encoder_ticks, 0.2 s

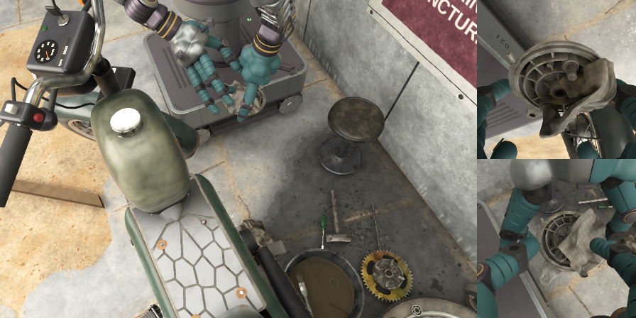R joints -8 104 25 103 -43 14 6, 89 360 508, -62 40 -67, 54 84 1, 77, tips 0 -41 232, 37 149 218, 0 65 235, -37 149 218. L joints 72 70 -23 131 -47 -46 -161, 59 408 431, 22 -13 -97, 53 85 0, 142, tips 0 89 232, 37 -125 232, 0 -82 234, -37 -125 232. Torso joints 12. Camera 367 1139 1347, -17 -47 -86, -92 39 -3
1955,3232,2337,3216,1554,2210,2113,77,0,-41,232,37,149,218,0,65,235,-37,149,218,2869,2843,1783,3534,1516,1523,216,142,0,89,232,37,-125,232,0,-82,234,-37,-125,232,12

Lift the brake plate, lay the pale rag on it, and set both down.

2008,3187,2353,3248,1541,2260,2108,78,0,-42,232,37,148,218,0,64,235,-37,149,218,2868,2840,1782,3538,1516,1522,215,127,0,65,232,37,-124,232,0,-45,232,-37,-124,232,11
